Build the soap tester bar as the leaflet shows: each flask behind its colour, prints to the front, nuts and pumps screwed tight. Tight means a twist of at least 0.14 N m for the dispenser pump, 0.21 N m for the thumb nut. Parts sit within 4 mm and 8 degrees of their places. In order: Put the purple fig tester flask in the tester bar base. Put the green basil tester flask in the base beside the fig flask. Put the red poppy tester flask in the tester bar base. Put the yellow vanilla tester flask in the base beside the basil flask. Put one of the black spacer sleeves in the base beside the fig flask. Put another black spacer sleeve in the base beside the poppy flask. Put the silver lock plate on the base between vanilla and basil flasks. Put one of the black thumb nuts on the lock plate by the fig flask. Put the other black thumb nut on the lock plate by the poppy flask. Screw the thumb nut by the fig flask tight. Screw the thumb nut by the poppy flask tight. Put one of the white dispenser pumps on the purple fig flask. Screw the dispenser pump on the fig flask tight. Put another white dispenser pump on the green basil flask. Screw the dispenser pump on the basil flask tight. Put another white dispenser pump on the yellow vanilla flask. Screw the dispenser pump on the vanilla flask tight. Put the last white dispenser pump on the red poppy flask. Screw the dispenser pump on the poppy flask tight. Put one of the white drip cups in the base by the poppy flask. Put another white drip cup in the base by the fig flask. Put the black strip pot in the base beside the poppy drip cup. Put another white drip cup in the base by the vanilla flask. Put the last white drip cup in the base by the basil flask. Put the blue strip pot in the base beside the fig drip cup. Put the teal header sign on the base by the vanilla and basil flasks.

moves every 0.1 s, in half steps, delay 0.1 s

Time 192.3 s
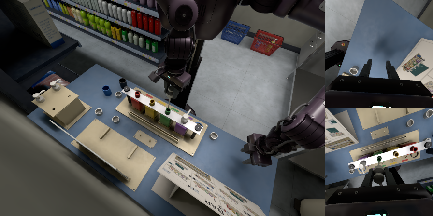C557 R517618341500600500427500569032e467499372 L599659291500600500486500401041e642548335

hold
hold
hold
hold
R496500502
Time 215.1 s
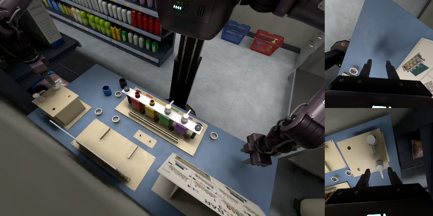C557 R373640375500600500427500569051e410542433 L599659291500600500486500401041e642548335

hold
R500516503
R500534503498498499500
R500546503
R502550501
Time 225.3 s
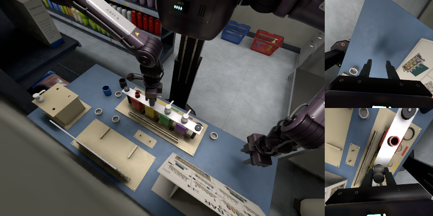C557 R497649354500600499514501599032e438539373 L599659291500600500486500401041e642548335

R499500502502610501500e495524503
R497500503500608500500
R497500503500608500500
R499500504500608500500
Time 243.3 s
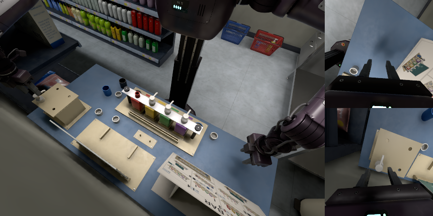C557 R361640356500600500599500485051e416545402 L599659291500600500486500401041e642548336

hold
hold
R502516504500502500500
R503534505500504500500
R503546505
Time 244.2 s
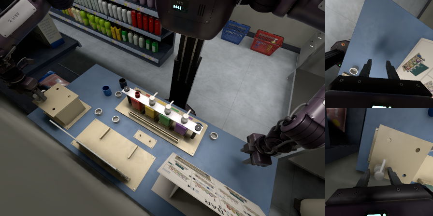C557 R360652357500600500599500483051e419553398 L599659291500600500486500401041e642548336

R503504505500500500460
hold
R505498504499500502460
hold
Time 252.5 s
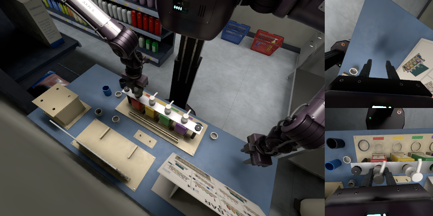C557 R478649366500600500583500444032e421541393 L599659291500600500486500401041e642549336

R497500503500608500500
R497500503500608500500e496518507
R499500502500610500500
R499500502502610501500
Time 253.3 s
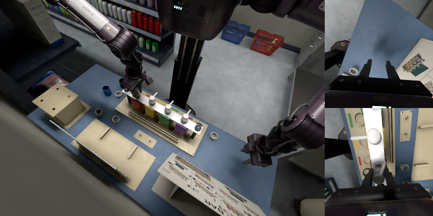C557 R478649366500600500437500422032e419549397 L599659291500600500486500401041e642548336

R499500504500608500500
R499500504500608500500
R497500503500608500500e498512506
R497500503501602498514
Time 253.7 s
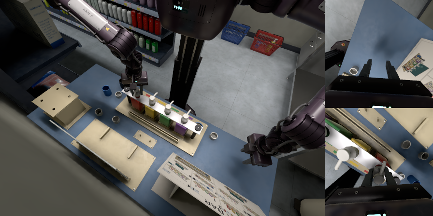C557 R478649366500600499400500493032e418553399 L599659291500600500486500401041e642548336

R497500503501564498500
R499500504500522500500
R500500503
hold
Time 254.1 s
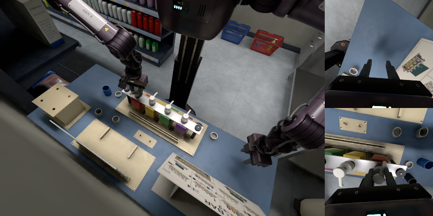C557 R478649366500600500405500531032e418554400 L599659291500600500486500401041e642548336

hold
hold
hold
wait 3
R499474502500482500500
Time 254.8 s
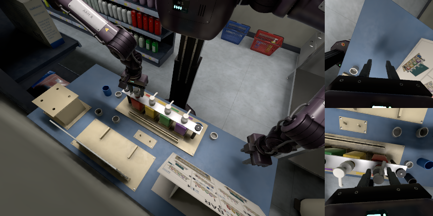C557 R478649366500600500405500531046e418554400 L599659291500600500486500401041e642548336

R499452502500466500500e497456492
R499446504500462500500e499442489
R500454503500456500500e499442489
R500472503500432500500e502454486
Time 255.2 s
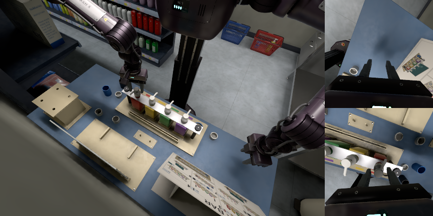C557 R478641366500600500401500512046e417547399 L599659291500600500486500401041e642548335

R500490503500408500500e506470487
R499498504500396500500
R497500503500394500500
R499500504500394500500
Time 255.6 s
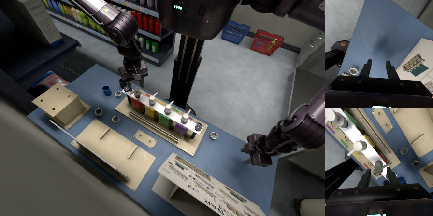C557 R478638366500600500413500450046e418539397 L599659291500600500486500401041e642548335

R500500503500394500500e506486490
R500500503500392500500
R500498503499392502500
R499498502497394500500
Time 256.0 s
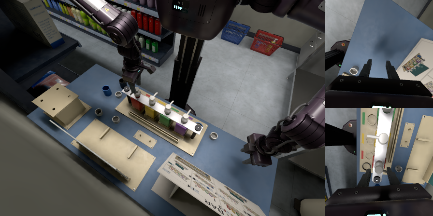C557 R478638366500600501477501403046e419537396 L599660291500600500486500401041e642548336

R497500503500394500500
R498500506500394500500
R500498503500394500500
R499498502500392500500e508484491
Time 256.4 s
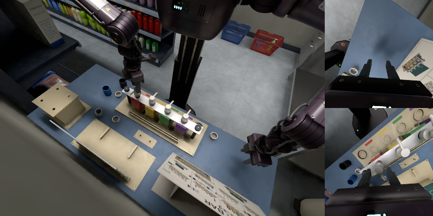C557 R478638366500600500555500416046e420535395 L599659291500600500486500401041e642548336

R497500503500392500500
R499500504498394499500e508482494
R499500504500394500500
R499498502500394500500
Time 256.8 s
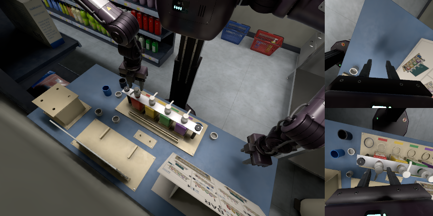C557 R478638366500600500598500482046e421531394 L599659291500600500486500401041e642548336

R499498502500394500500e499508502
R497500503500392500500
R497500503500392500500
R500498503498394499500
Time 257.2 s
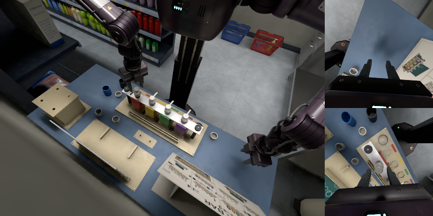C557 R478638366499600500580500560046e421531393 L599660291500600500486500401041e643549336

R500498503500394500500e497498500
R500500503500392500500e495512503
R499504502500396500500
R497526503500406500500
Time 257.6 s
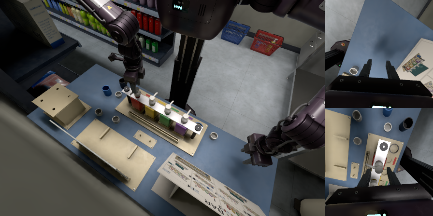C557 R478638366500600500511500599046e421530393 L599659291500600500486500401041e642548335

R499546502500416500500
R500552503500422500500
R499542502500428500460
R497524503500454500460
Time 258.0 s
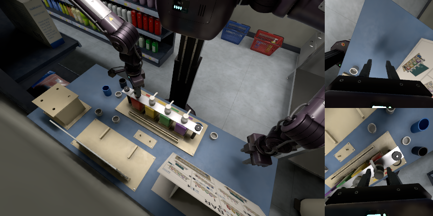C557 R478646366500600500448500585046e423533390 L599659291500600500486500401041e642548336

R499506504500484500460
R500500506
hold
R499500502500500500467
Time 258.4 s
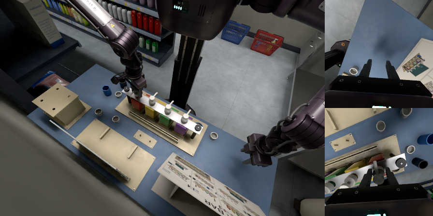C557 R478649366500600500431500573033e424534389 L599659291500600500486500401041e642548336

hold
hold
R499500504498546499500
R499500504498592499500
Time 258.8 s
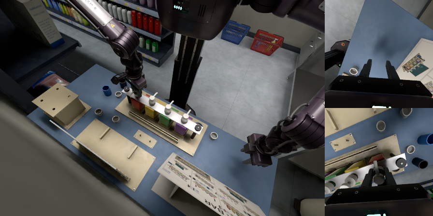C557 R478649366500600500431499573032e424534388 L599659291500600500486500401041e642548336

R499500504500608500500e486538519
R499500504500608500500
R499500504500608500500
R497500503500608500500
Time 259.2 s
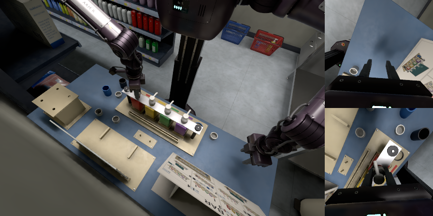C557 R478649366500600500500500600032e421541392 L599659291500600500486500401041e642548336

R497500503500608500500
R499500504500608500500
R500500503500608500500
R499500502500608500500e500512503
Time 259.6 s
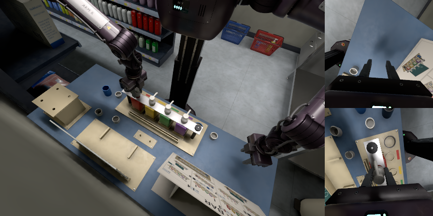C557 R478649366500600500573500568032e419546396 L599659291500600500486500401041e642548336

R497500503500608500500
R499500504502608501500e501508498
R499500504500610503500
R499500502500608503500
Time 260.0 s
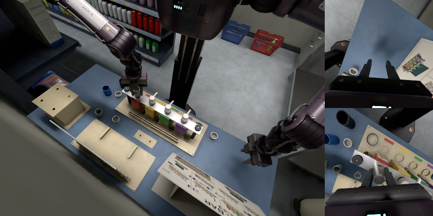C557 R478650366501600500600499493032e419549397 L599660291500600500486500401041e642548336

R497500503500608500500e502512504
R497500503500608500500
R497500503502608501500
R499500502502608501500
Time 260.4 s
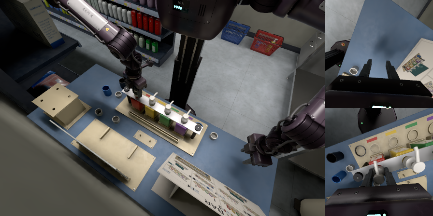C557 R478650366501600500562499422032e418552399 L599659291500600500486500401041e642548335

R497500503502608501500
R499500504502608501500e504512498
R499500504502608501500
R499500504500608500500e503502497
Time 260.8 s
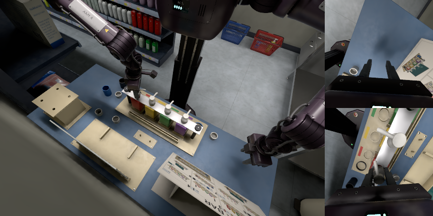C557 R478650366501600500485500401032e418555400 L599660291500600500486500401041e642548335

R497500503500608500500
R497500503501608498500e504498495
R497500503501608498500e502492494
R497500503500608500500
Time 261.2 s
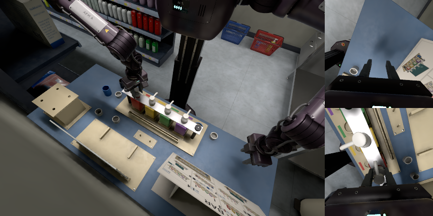C557 R478650366500600499417500444032e418556401 L599659291500600500486500401041e642548336

R499500504502608501500
R499500504501600498514e506510500
R497500503500562500500
R499500502500522500500
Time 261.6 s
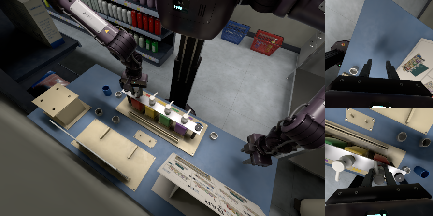C557 R478650366500600500402500520032e418557401 L599659291500600500486500401041e642548335

hold
hold
R500498503
hold
hold
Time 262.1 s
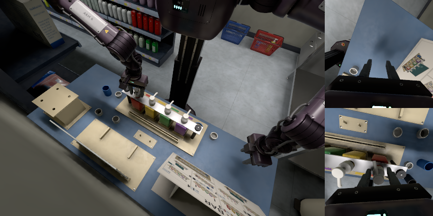C557 R478650366500600500404500529046e418557401 L599659291500600500486500401041e642548335

hold
R499476502500456500500e498472490
R500452503500410500500e496434480
R500446503500396500500e499424480
R499454504500396500500e501442490
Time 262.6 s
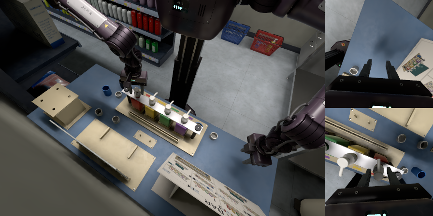C557 R478645366500600500400500496046e418550399 L599659291500600500486500401041e642548335

R499472504500400500500
R499490504500408500500
R500498503500410500500
R500500503500408500500
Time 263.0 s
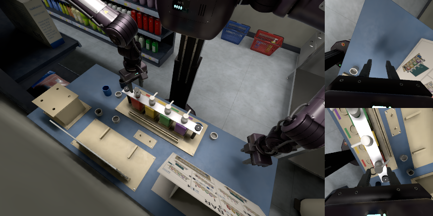C557 R478638366500600500430500429046e418542398 L599660291500600500486500401041e642548335

R499500502500408500500e504486493
R499500504500410500500
R500498503499410502500
R499498504499410502500e505486491
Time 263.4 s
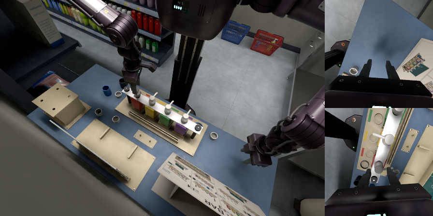C557 R478639366500600500492500400046e418540397 L599660291500600500486500401041e642548336

R497500503500410500500
R497500503500410500500
R500500503500410500500
R500502503500408500500
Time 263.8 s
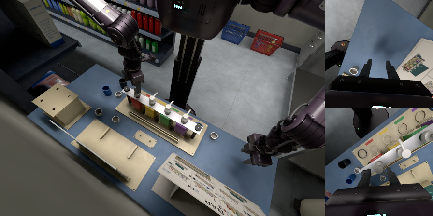C557 R478639366500600500557500418046e419537396 L599659291500600500486500401041e642548335

R497524503500402500500
R497548503498394499500
R497552503498392499500
R497542503500398500460
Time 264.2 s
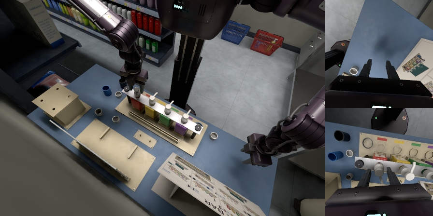C557 R478644366500600500598500479046e420538394 L599659291500600500486500401041e642548335

R499524502500436500460
R500508503500478500460
hold
hold
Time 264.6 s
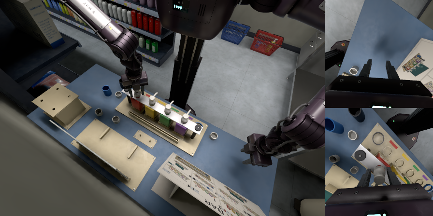C557 R478650366500600500596500527046e422540391 L599660291500600500486500401041e642548335

R499498504500500500461
hold
hold
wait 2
R499498502500546500500e500504500
